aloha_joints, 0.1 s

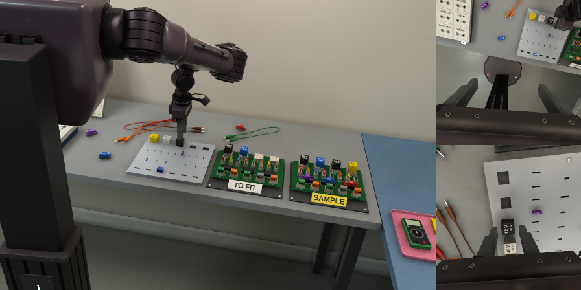R joints 57 43 -77 76 -74 -20 34, 499 -264 56, -1 0 -100, -99 13 0, 39. L joints 153 4 -112 119 -41 47 -147, 304 -51 415, 0 0 -100, 0 -100 0, 110. Torso joints 875. Base. Camera -820 -421 824, 85 1 -52, 5 -100 6
[2.676, 0.077, -1.949, 2.068, -0.713, 0.824, -2.559, 1.00, 1.000, 0.753, -1.347, 1.319, -1.286, -0.348, 0.600, 0.35, 0.875, 0.000, 0.000, 0.000]

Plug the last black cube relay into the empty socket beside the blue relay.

[2.676, 0.075, -1.947, 2.067, -0.713, 0.824, -2.557, 1.00, 0.990, 0.727, -1.353, 1.291, -1.266, -0.353, 0.591, 0.35, 0.875, 0.000, 0.000, 0.000]
